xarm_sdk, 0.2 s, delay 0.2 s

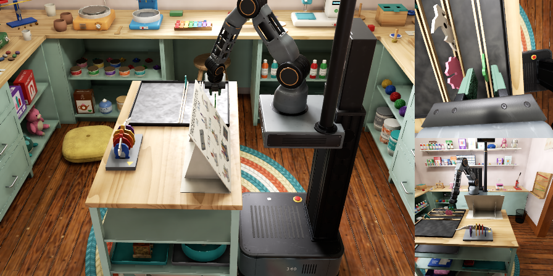R 370 -231 887, -1 -44 -90, -100 1 0, 30. Base. Camera 362 1639 1879, 2 -83 -56, -100 -2 -1
arm.set_servo_cartesian([370.2, -231.2, 886.8, -180.0, -25.8, -90.8])
arm.set_gripper_position(270)
base.move(0.0, 0.0, 0.0)

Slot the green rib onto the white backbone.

arm.set_servo_cartesian([370.2, -231.7, 867.3, -180.3, -25.6, -90.6])
arm.set_gripper_position(207)
